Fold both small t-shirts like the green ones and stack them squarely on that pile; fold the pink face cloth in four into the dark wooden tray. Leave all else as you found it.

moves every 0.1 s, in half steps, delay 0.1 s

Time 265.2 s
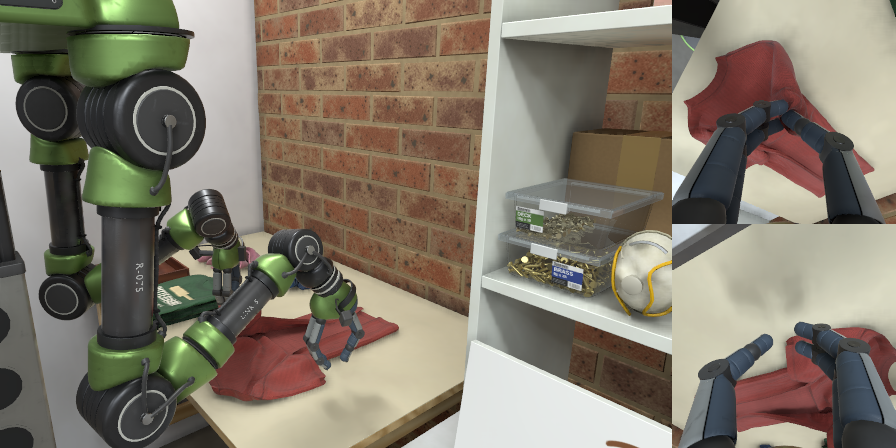C516 R496626461500600500407500463023t500479645i512520647m488519646e426604397 L439620509500600500523500597000t500506645i512496645m488494645e359605495

L535532440500496500500
L537538439
L537544441500496500500
L535548445500496500500
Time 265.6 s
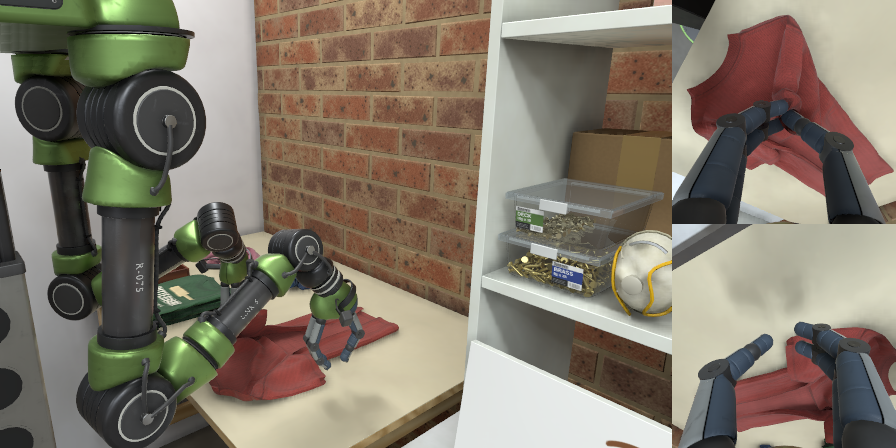C516 R496626461500600500407500463023t500479645i512520647m488519646e426604397 L444625500499600500521500598000t500506645i512496645m488494645e364606496

L533548450498496499500
L529548457498496499500
L525544462499496497500
L520542469501496498500
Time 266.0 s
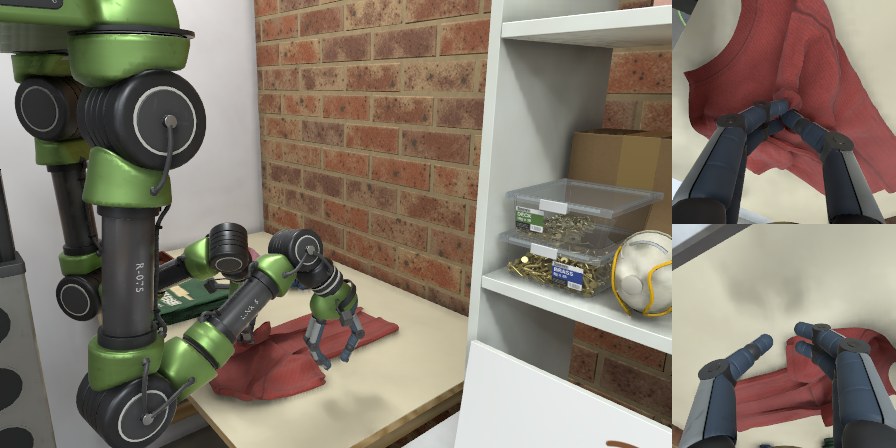C516 R497626461500600500407500463023t500479645i512520647m488519646e426604397 L450633491499600500519500598000t500506645i512496645m488494645e369606495

L515532478
L509520486
hold
hold
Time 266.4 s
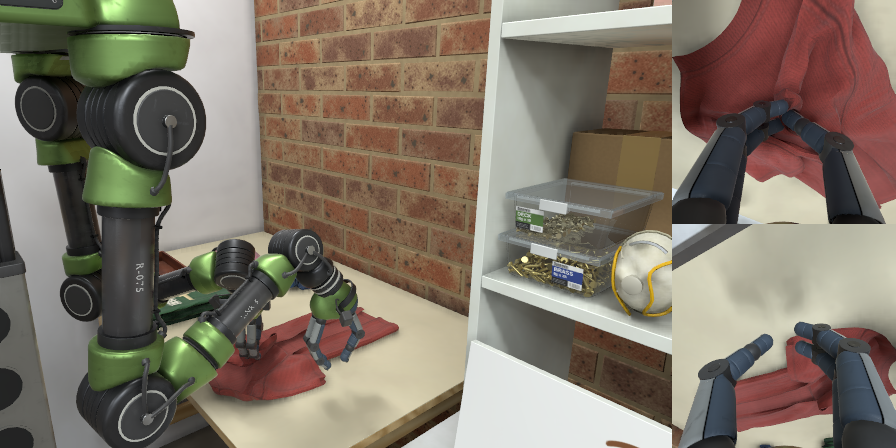C516 R497626461500600500407500463023t500479645i512520647m488519646e425604397 L453639487500600501517499599000t500506645i512496645m488494645e371606494

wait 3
L497500497t500472482i500520489m500521489
L498500495t500486491i500508495m500509495
L496500492t500507499i500490500m500491500
L496500492t500518501i500482501m500483501
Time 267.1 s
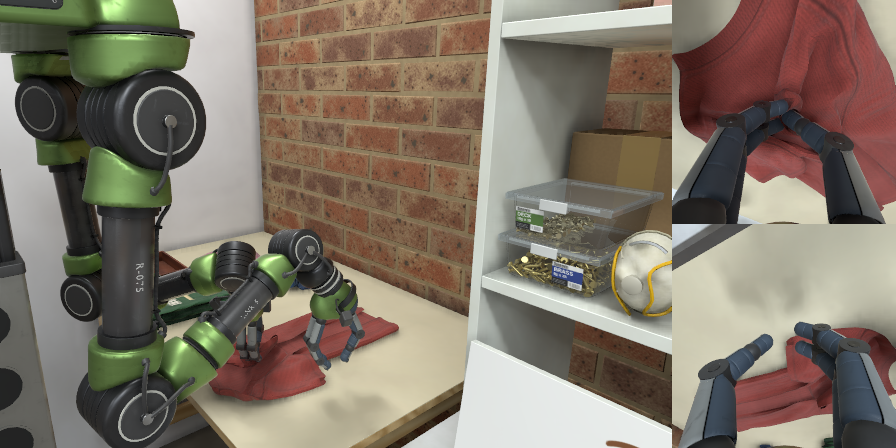C516 R497626461500600500407500463023t500479645i512520647m488519646e425604397 L454639487500600500517500599000t500506645i512496645m488494645e371606494

L496500492t500520502i500480502m500481502
L498500493m500487501
L498500493t500505500i500494500m500495500
L498500493498498499500i500499500
